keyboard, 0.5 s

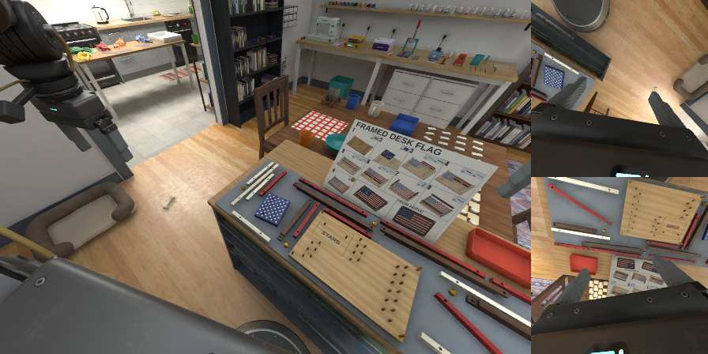R 471 250 191, 0 100 0, -95 0 30, 110. L -357 263 333, 0 100 0, -95 0 30, 110. Base. Head 17 46. Camera 639, 0 72 69, 100 0 0

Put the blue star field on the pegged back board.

B 0 0 -15.1
